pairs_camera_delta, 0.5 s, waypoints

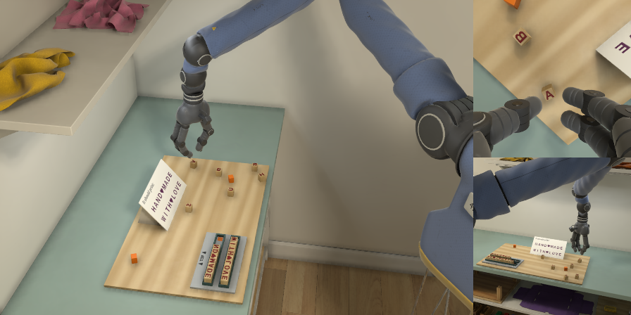R -140 -31 1861, -5 81 58, -82 30 -49, 22, tips 0 -23 176, 15 21 178, -15 22 178. Base. Camera 1920, 1 -82 -57

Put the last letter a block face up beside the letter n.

position x=+0 y=+19 z=+13 rotation rx=-1.6 ry=+31.6 rz=+22.3 grip=+1 thumb thumb_x=+0 thumb_y=+0 thumb_z=+0 index index_x=+0 index_y=+1 index_z=+0 middle middle_x=+0 middle_y=+0 middle_z=+0 | base forward=+0 left=+0 turn_left=+0.0
